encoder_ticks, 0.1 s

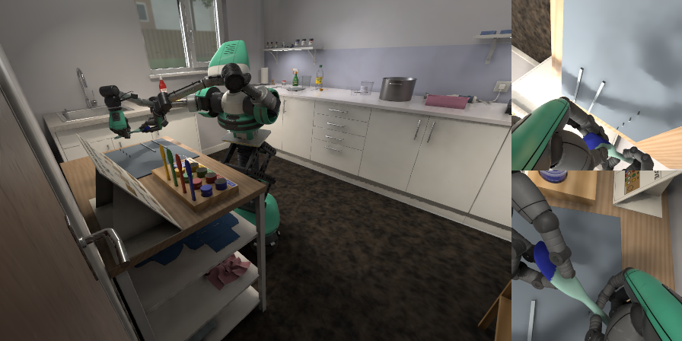R joints 99 50 -61 71 84 -110 -21, 552 -356 985, -42 -30 -85, 64 57 -52, 1, tips 18 35 105, 19 57 107, 7 45 62, -10 42 56, -22 41 51. L joints 144 -12 -130 70 -164 -39 173, 516 -283 1017, 47 -83 -31, 70 14 70, 1, tips 15 -37 124, 23 -52 126, 6 -53 125, -10 -42 56, -22 -42 51. Torso joints 168. Base. Camera 1234 761 1347, -78 -43 -46, -47 88 -3
3176,2622,1358,2853,2998,801,1810,1,18,35,105,19,57,107,7,45,62,-10,42,56,-22,41,51,3689,1909,568,2848,184,1607,4014,1,15,-37,124,23,-52,126,6,-53,125,-10,-42,56,-22,-42,51,168,0,0,2048

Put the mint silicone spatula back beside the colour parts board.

3176,2622,1358,2853,2999,801,1811,0,19,42,102,20,51,104,7,45,62,-11,42,56,-21,41,51,3688,1909,568,2848,184,1607,4013,4,15,-35,124,22,-54,126,6,-55,125,-10,-42,57,-22,-42,51,168,0,0,2048
